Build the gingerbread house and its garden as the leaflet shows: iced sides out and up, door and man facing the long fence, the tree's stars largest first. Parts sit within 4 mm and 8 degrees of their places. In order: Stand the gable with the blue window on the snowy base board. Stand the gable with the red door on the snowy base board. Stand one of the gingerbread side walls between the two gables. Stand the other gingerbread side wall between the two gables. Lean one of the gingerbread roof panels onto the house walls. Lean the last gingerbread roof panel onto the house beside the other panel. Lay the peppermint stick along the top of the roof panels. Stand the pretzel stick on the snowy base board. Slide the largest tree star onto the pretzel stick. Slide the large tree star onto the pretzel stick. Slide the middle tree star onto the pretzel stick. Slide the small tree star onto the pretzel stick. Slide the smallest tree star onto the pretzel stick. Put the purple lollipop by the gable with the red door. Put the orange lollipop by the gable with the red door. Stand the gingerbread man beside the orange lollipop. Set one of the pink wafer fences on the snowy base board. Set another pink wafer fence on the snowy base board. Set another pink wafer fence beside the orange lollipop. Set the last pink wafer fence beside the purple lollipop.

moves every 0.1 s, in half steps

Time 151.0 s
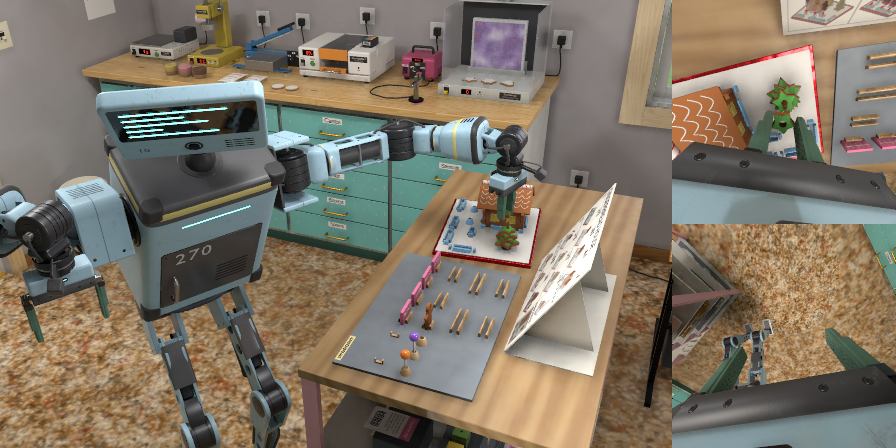C530 R369696497500600499417500445110e297648526 L607730651500600499429499430030e535684681

L514518486
L507520491
L501520497
L501524502
L501528502
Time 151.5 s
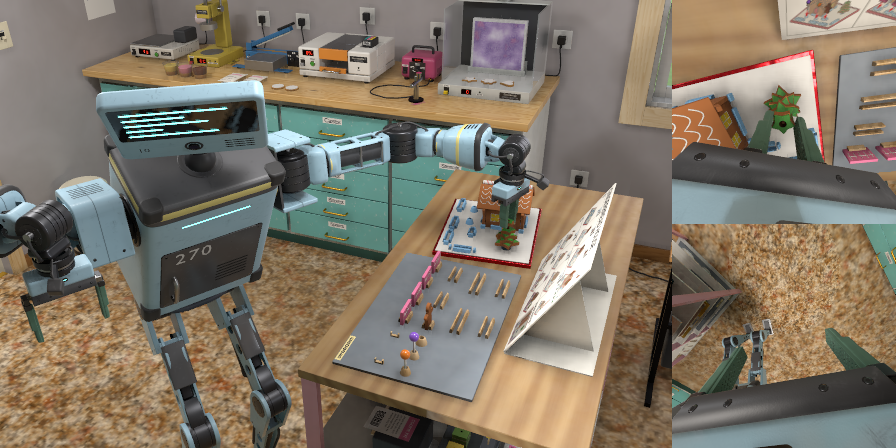C530 R369696497500600499417500445110e297648526 L608736650500600499429499430030e537684679

L501522502
L500512500
L500504500
hold
hold
L500502500500500500515
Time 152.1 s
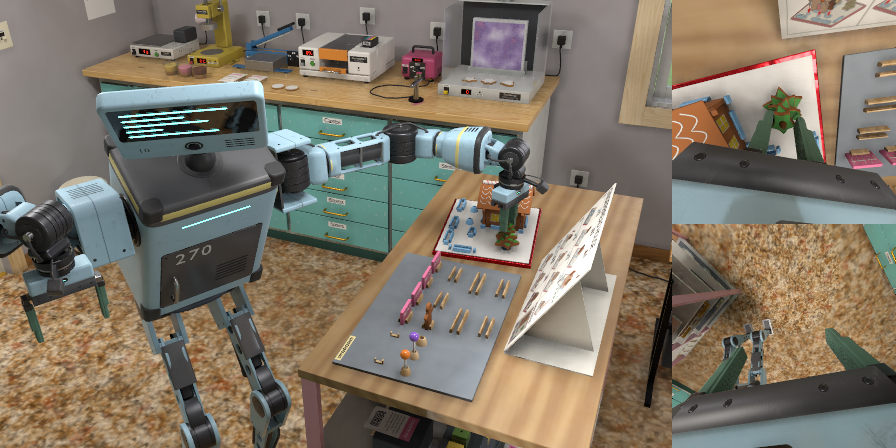C530 R369696497500600499417500445110e297648526 L608738650500600499429499430030e537685679

L500502500500500500513
hold
hold
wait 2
L500492500
L501484502
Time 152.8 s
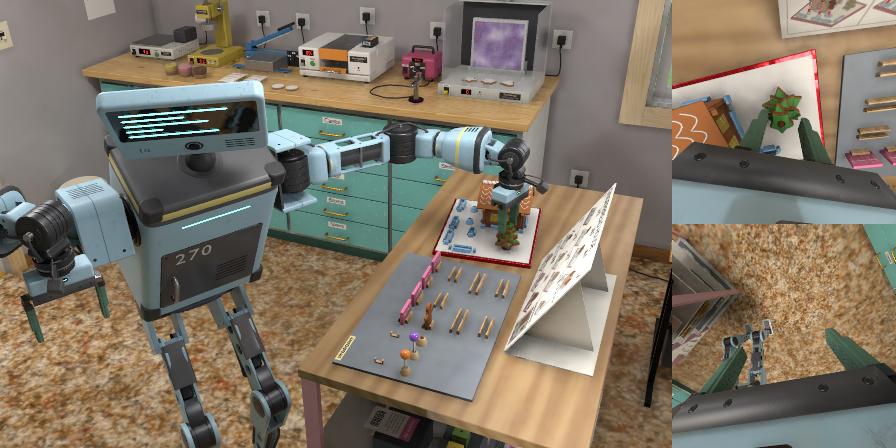C530 R369696497500600499417500445110e297648526 L608738650500600499429499430043e537685679

L500472500
L498462496
L487460479
L473464461503502501500
L459476437503502503500
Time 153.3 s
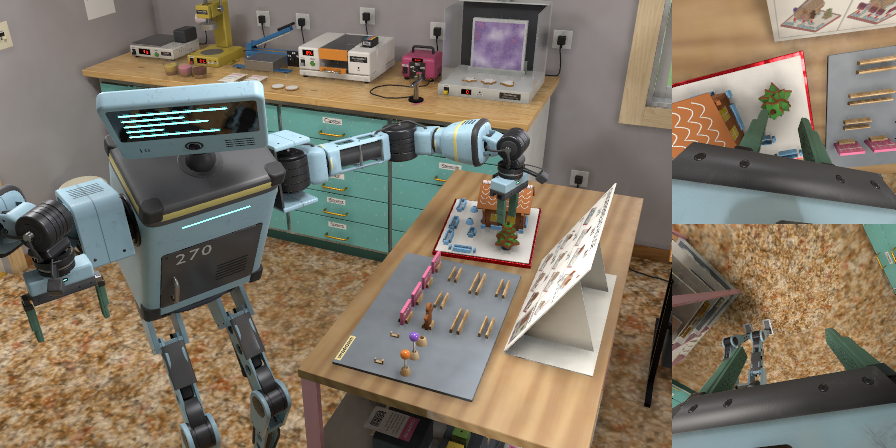C530 R369696497500600499417500445110e297648526 L605729646500600500429500430043e536684679

L448490420504502505500
L440500412504504505500
L440504410504504505500
L440504412504504505500
L442504411504504505500e516490470
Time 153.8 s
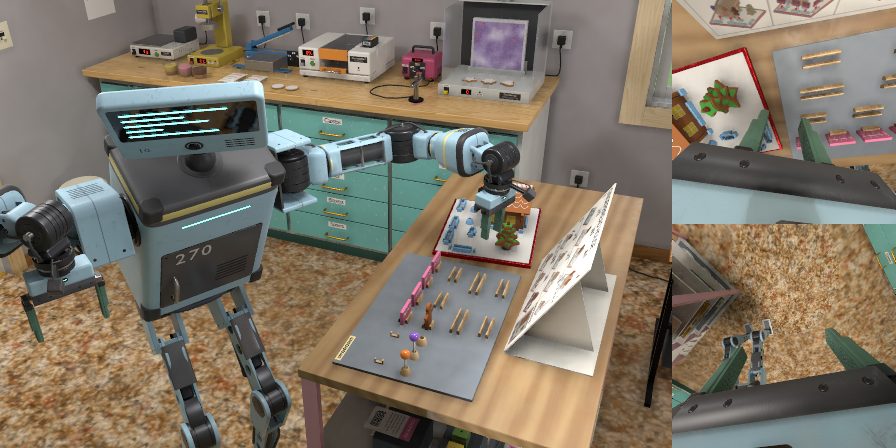C530 R369696497500600499417500445110e297648526 L589728622496600504426500432043e538683675

L442504411504504505500e517488463
L442504411504504505500e519488458
L440506412504504505500
L440502412503504503500
L441504414504504505500
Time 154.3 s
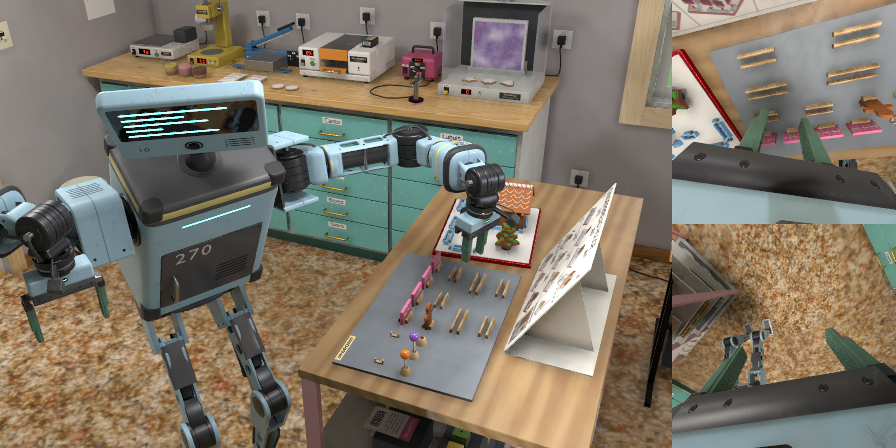C530 R369696497500600499417500445110e297648526 L573729598493599509424501435043e543681662

L440504412
L442504411503504503500
L442504411504504505500e509486421
L442506411504504505500e504490420
L442504411503504503500e500494420
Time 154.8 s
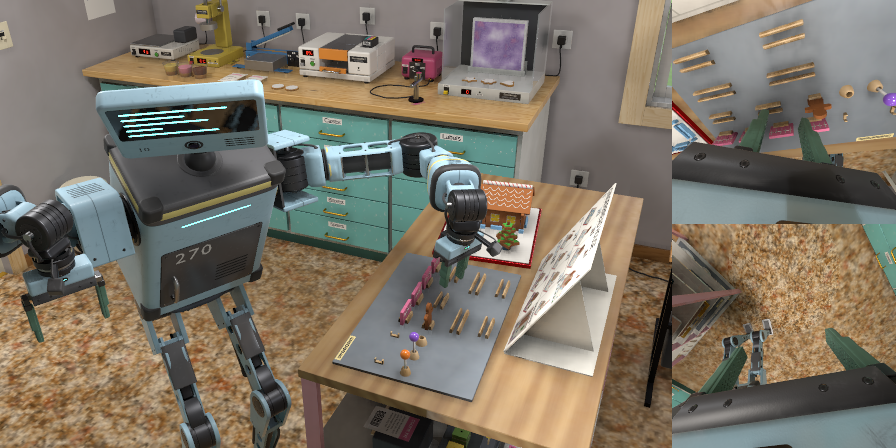C530 R369696497500600499417500445110e297648526 L557730573490599513422500438043e546679641

L441504414504504505500
L440502412504504505500
L443506413503502503500
L445506419503502503500
L452508431503504503500
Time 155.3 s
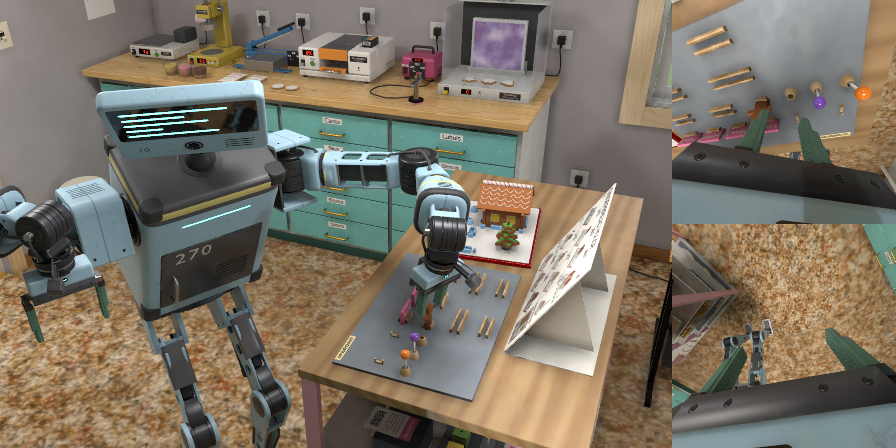C530 R369696497500600499417500445110e297648526 L541731550487597518420500440043e542679616

L462512444
L476516462501502502500
L487518479
L494514491
hold
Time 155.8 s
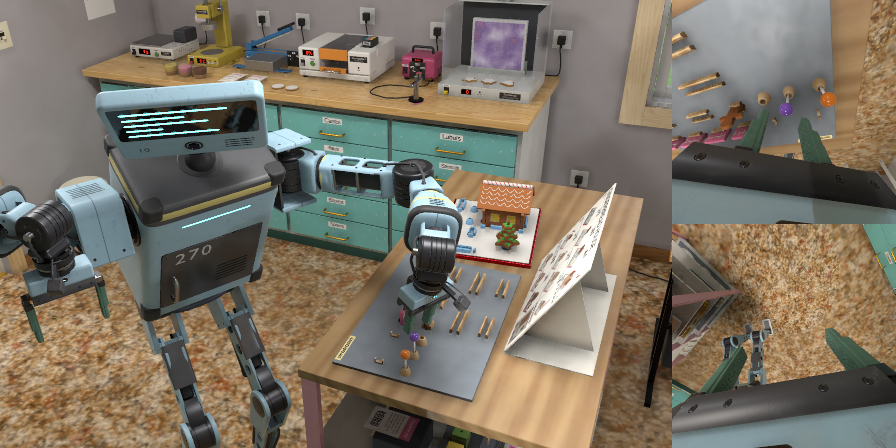C530 R369696497500600499417500445110e297648526 L534735540486597520419500442043e539681606

L500502500
hold
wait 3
L498506501
L496514502
L495524504500498500500
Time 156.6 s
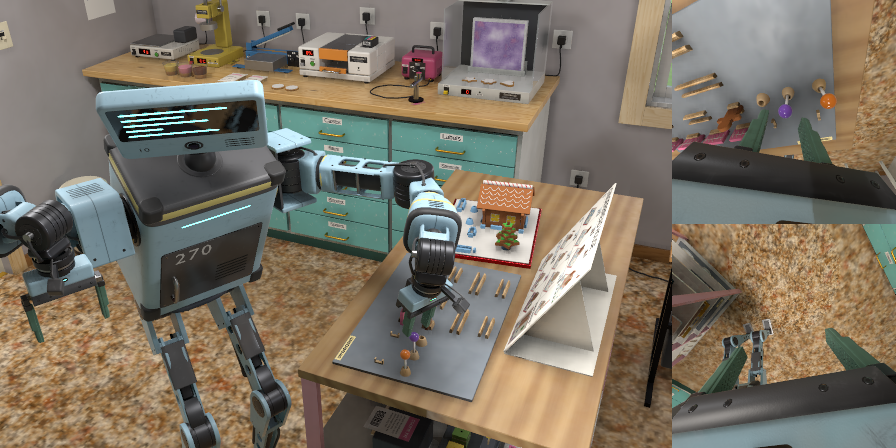C530 R369696497500600499417500445110e297648526 L534737540486597520419500442043e539682606

L495532504
L496532502
L498526501
L499516498e499500498
L500510500
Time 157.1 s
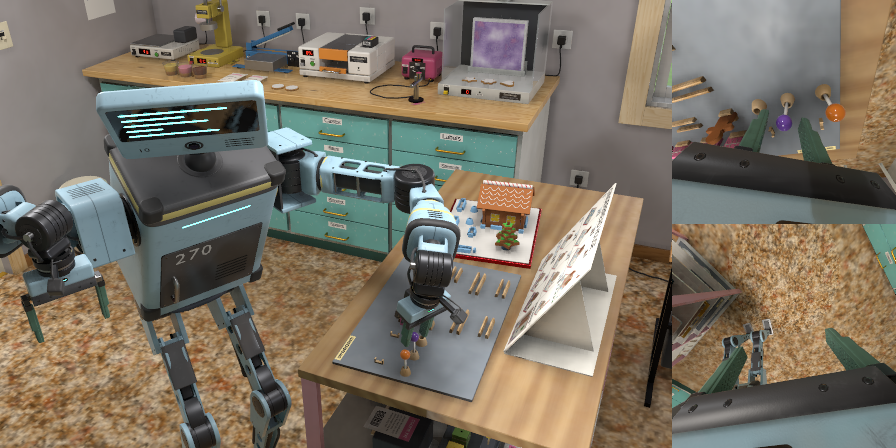C530 R369696497500600499417500445110e297648526 L533744541486597519419500441043e539684607

hold
L500500500
L500500500500500500460
L500500500500500500460
L500500500500500500460
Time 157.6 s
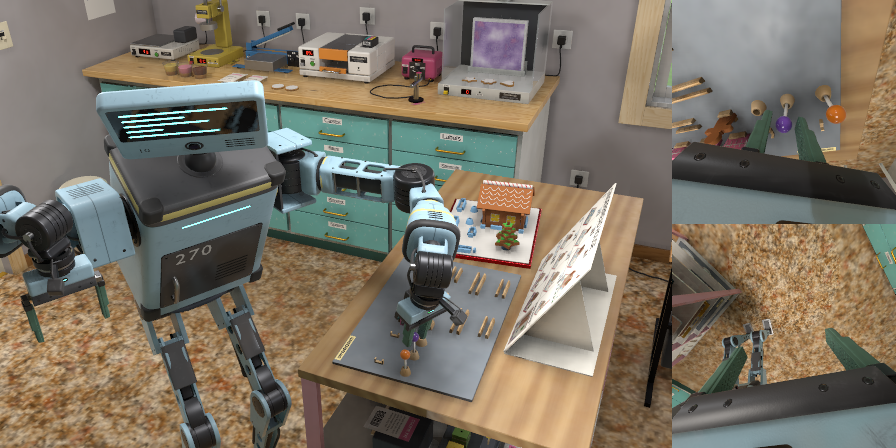C530 R369696497500600499417500445110e297648526 L533744541486597519419500441026e539684607

hold
hold
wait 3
L500492500
L500484500
L500476500
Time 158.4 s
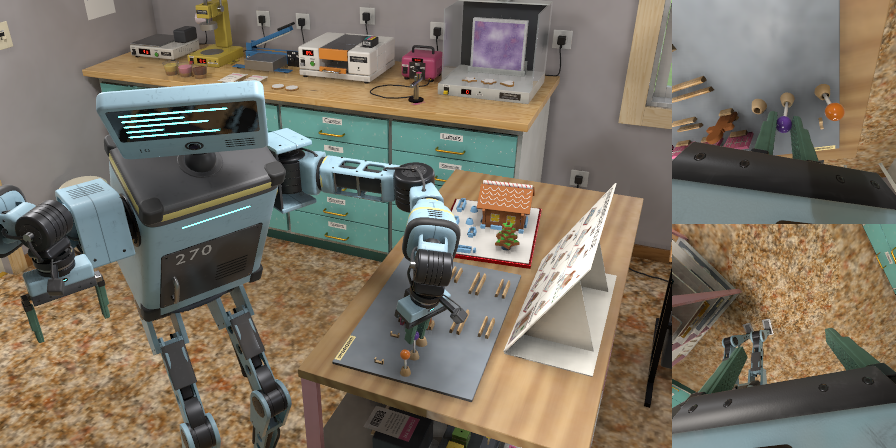C530 R369696497500600499417500445110e297648526 L533743541486597519419500441020e539683607

L501468502
L501452508500502500500
L503440518500506500500
L510438546500514500500
L516444576503524501500
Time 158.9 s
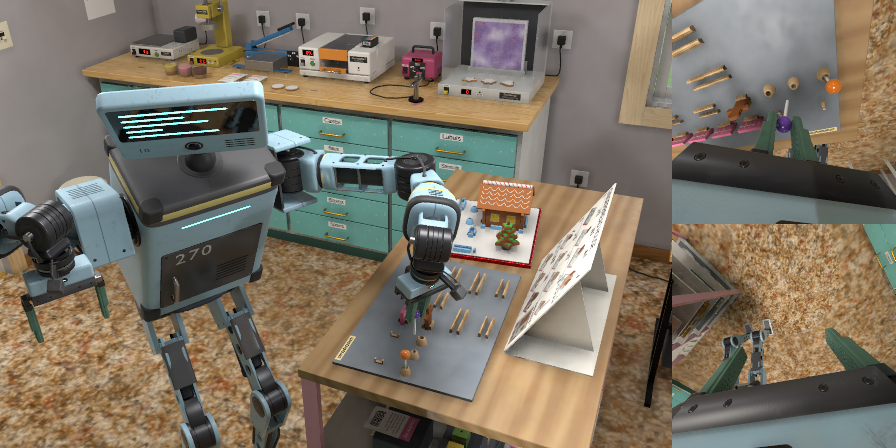C530 R368696497500600499417500445110e297648526 L534729546487597520416500446020e541678612

L520460596503530501500
L521474604503532501500
L522484608502534499500
L522492608502536499500
L522496608503534501500e502502601
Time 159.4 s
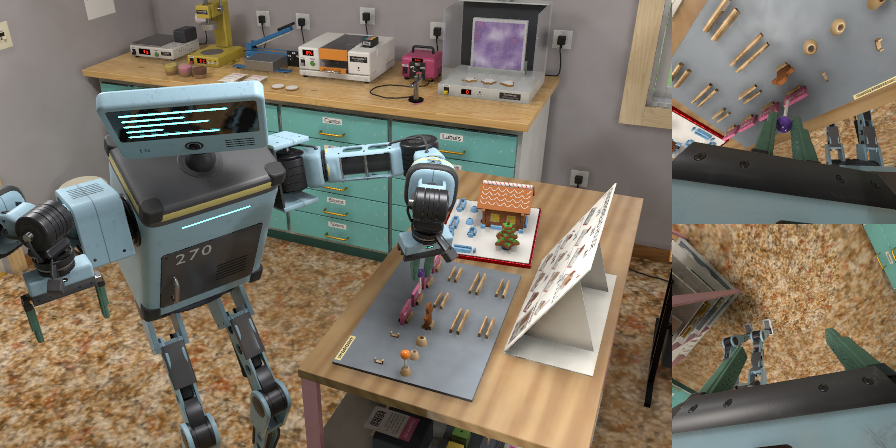C530 R369696497500600499417500445110e297648526 L540722574495597523403501474020e546676638

L522496608503534501500
L524496607503534501500
L526496606502534499500
L528496605502536499500
L530496605503536501500
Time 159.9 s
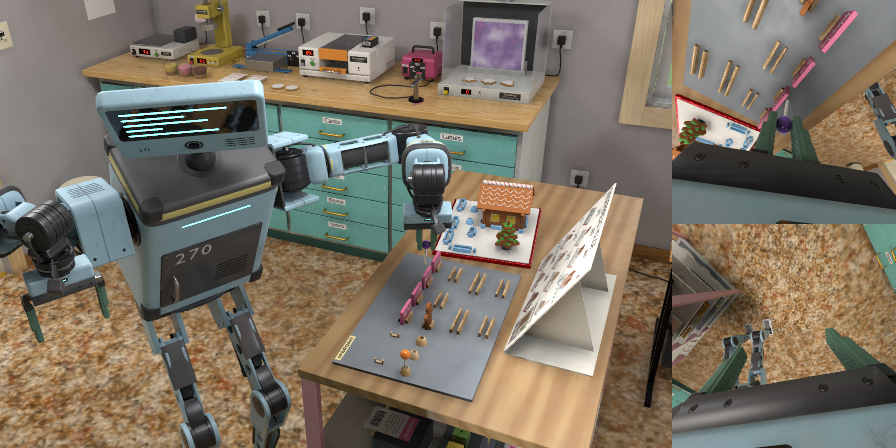C530 R369696497500600499417500445110e297648526 L547721604503597525400501508020e542680666

L532496604503534501500
L533498601502534499500
L534498599502534499500
L536496598502534499500
Re502500499 L538496599502536499500e440510576
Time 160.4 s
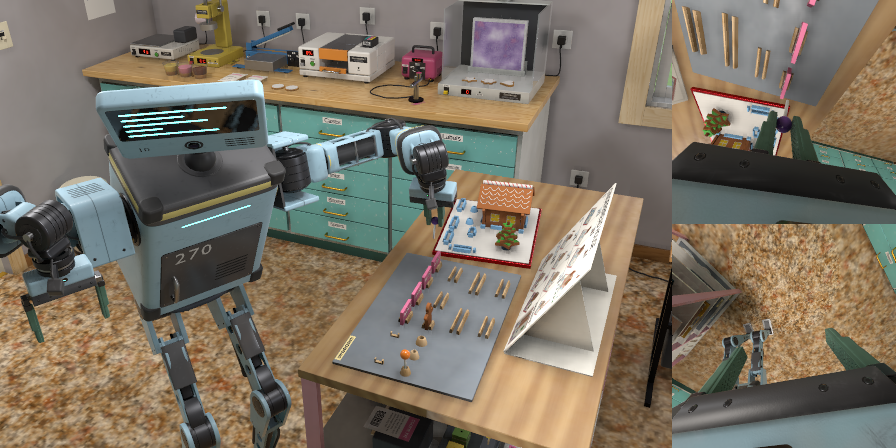C530 R369696497500600499417500445110e297648526 L556721632511597523408501539020e529685691

L540498598502536499500e434494572
L543498599502536499500e432480567
L545496598502536499500e431462558
L548496597502536499500e435456548
L551496594502536499500e447470535
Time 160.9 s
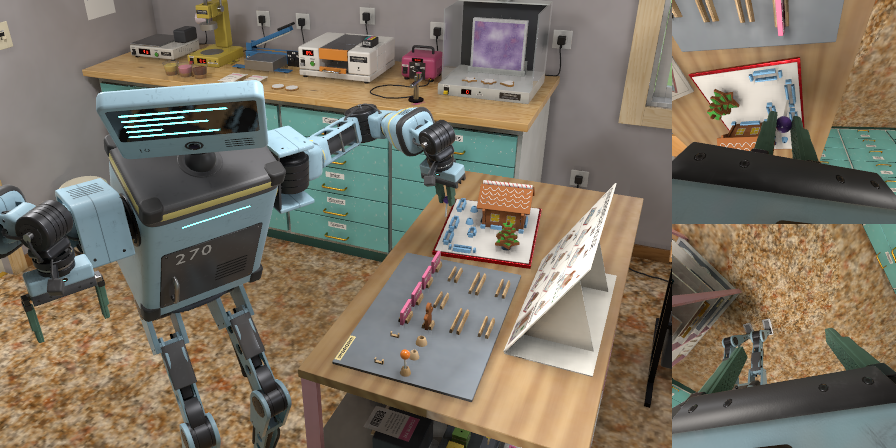C530 R369696497500600499417500445110e297648526 L569720659519596519427501568020e511679708

L553496593502536499500e457486526
L553496593502536499500e465496521
L553496593502536499500e476502514
L555498592502536499500e484504509
L554500590502536499500e493506505
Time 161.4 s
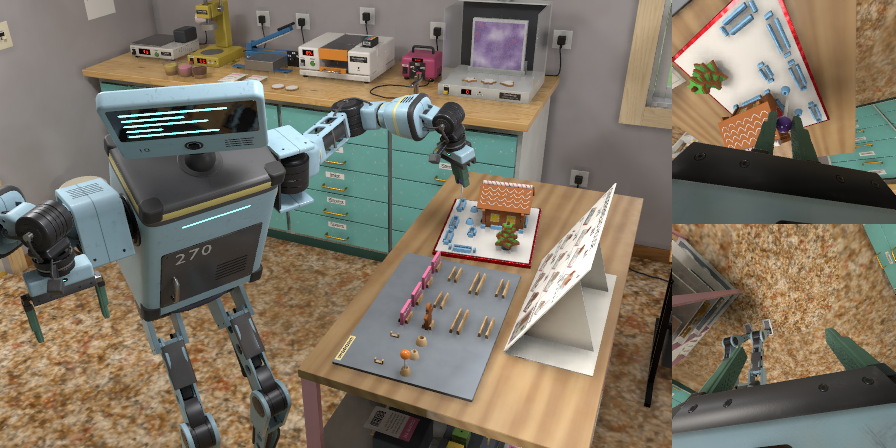C530 R369696497500600499417500445110e297648526 L584719685525596512454501589020e502677713

L554504590502536499500e502506499
L550520585502534499500e509510496
L544536575502530499500e517516493
L530552546502520499500e511516495
L511564517e502516499
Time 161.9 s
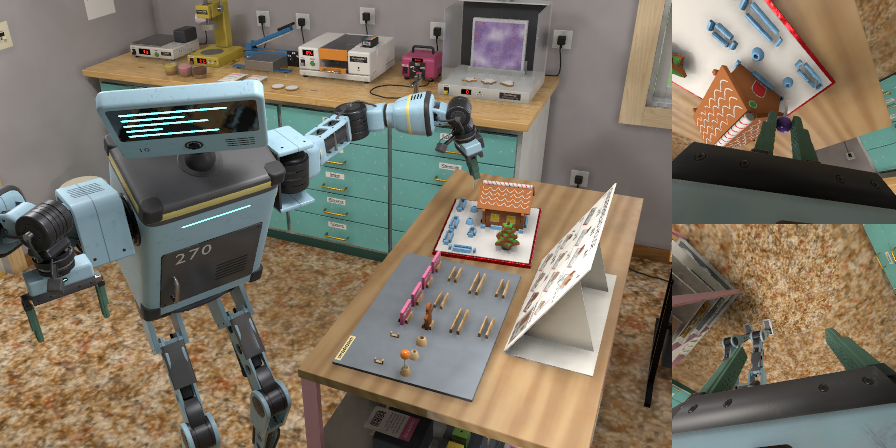C530 R369696497500600499417500445110e297648526 L596726706528596505480500598020e504681712

L502554499e498510501
L498538496e498508501
L499522498e498506501
L500510500
hold
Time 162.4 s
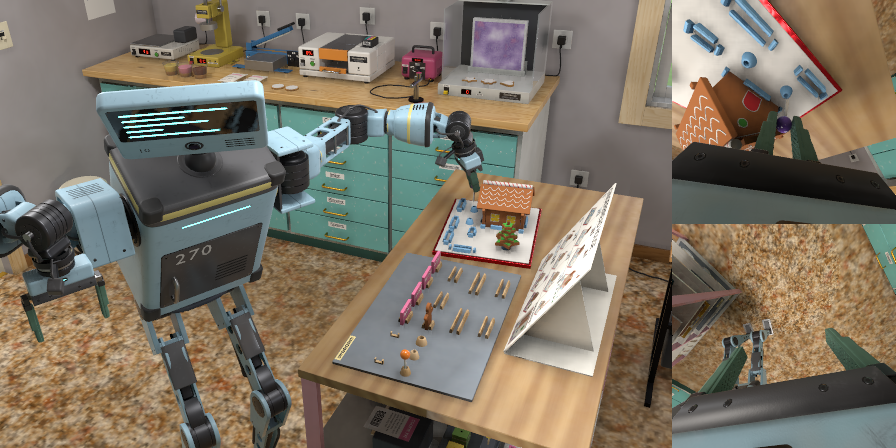C530 R369696497500600499417500445110e297648526 L596736706529596506481500598020e504683713

hold
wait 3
L500502500
L502504499498500501500
L502504499496500500500
L500504500
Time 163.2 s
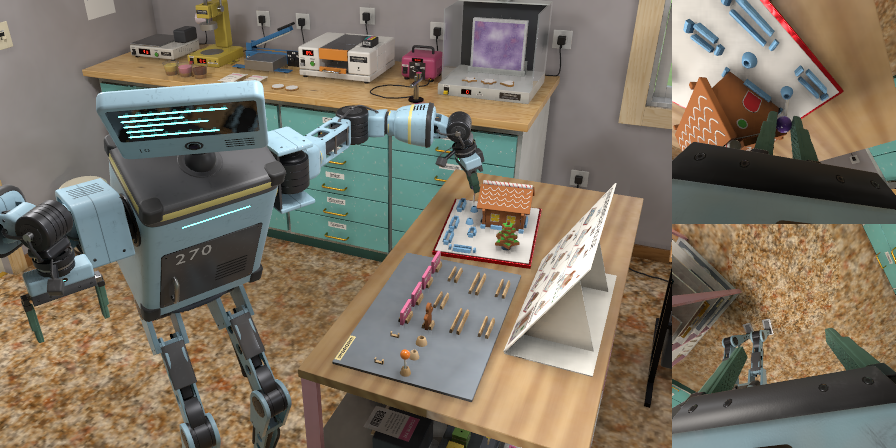C530 R369696497500600499417500445110e297648526 L596736706528596504481501598020e504683712

L500504500496502500500
L502504499
L502504499497500499500
L500504500497498499500
L500506500496500500500
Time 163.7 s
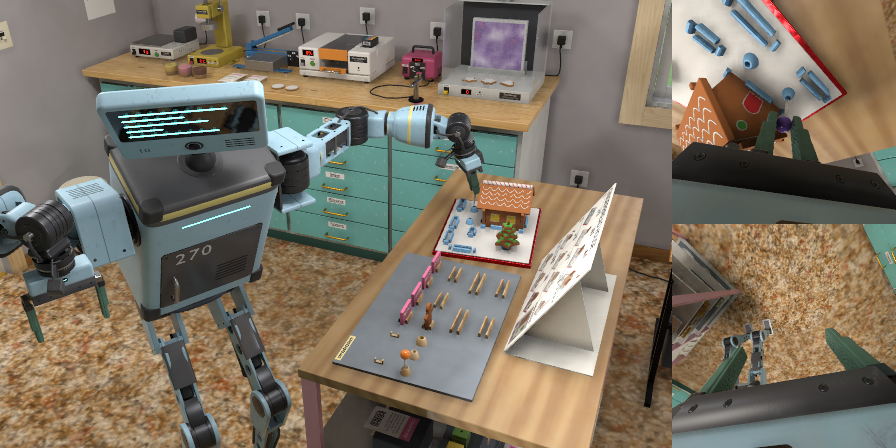C530 R369696497500600499417500445110e297648526 L596738706529596501481504598020e504684713

L500508500496500500500
L500510500
L501510502
L500510500
L500510500
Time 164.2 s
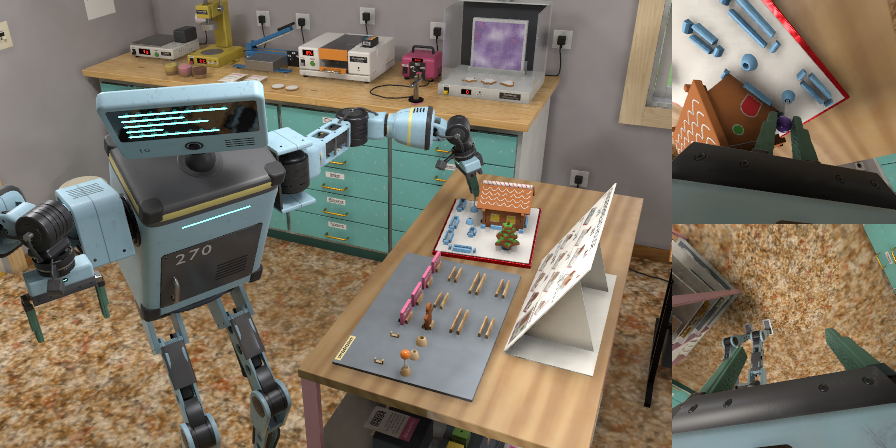C530 R369696497500600499417500445110e297648526 L597740706529596500481506598020e504684713

L500510500
L499512498
L499512498
L500510500
L500508500
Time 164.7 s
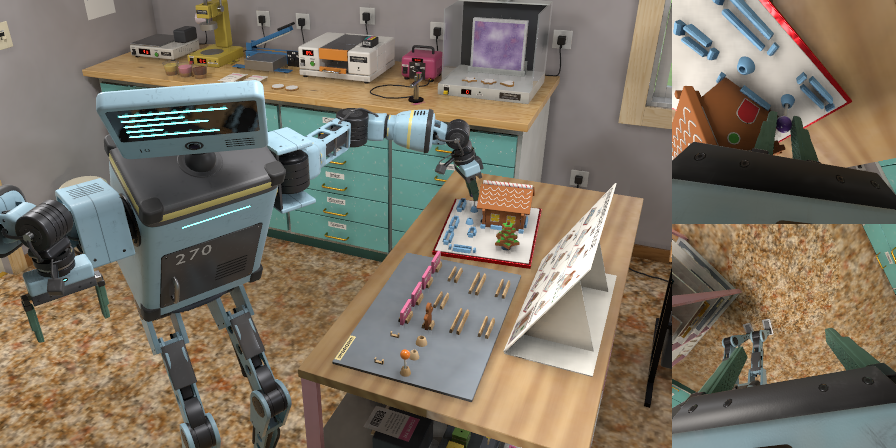C530 R369696497500600499417500445110e297648526 L596743706529596500481506598020e504685713

hold
L500500500
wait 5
L500500500500500500515
L500500500500500500512
hold
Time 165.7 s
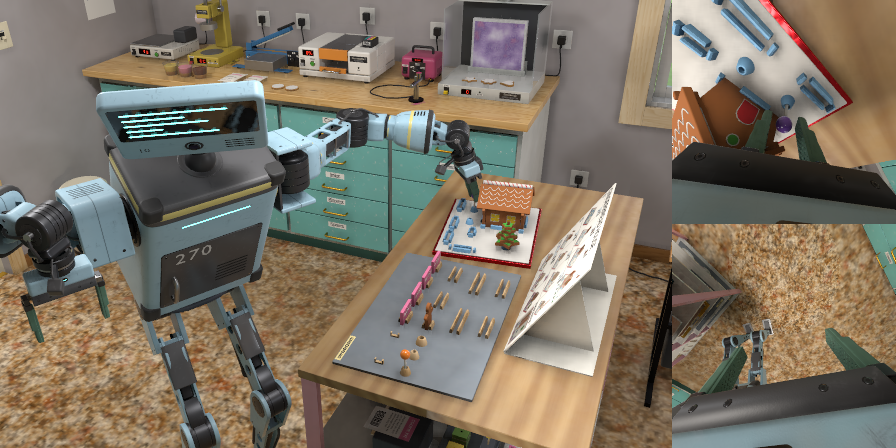C530 R369696497500600499417500445110e297648526 L596744706529596500481506598035e504685713

hold
hold
hold
hold
hold
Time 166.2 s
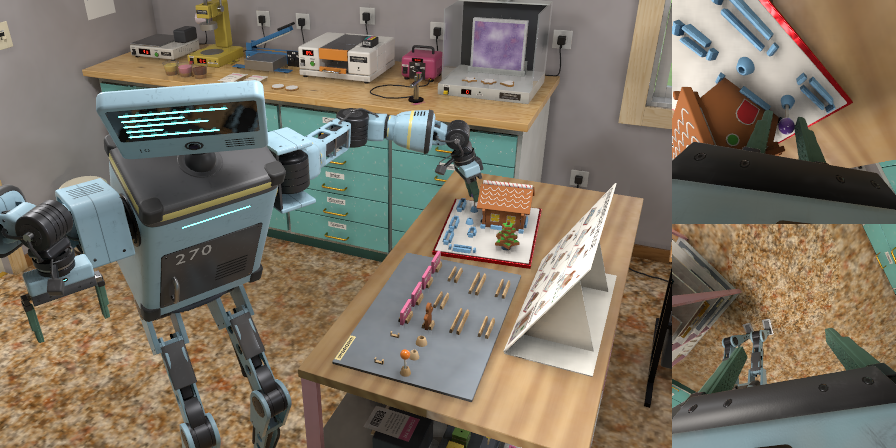C530 R369696497500600499417500445110e297648526 L596744706529596500481506598032e504685713

L500492500
L500484500
L500474500
L500464500500500500512
L499448498
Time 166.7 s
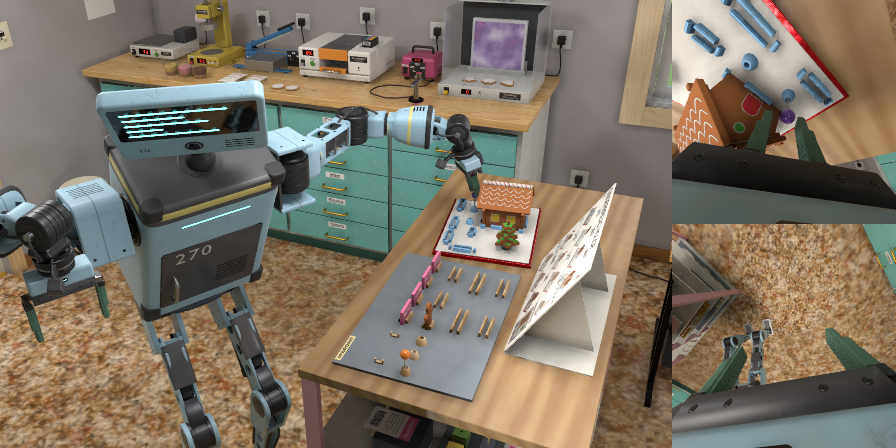C530 R369696497500600499417500445110e297648526 L597738706529596500481506598039e504683713

L499432498
L498414496e501482497
L496402491e505482496
L489408468e505478496
L482420445e501478497
